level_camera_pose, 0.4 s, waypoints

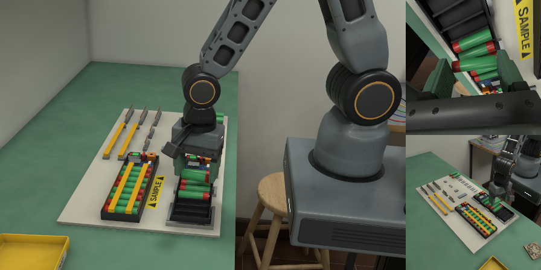R 9 481 787, 0 100 0, -95 0 31, 64. Base. Camera 559, 2 45 89, 100 -5 0
R502620447500600500405500531064 B500500500

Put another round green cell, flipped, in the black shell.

R501625437500600500400500508054
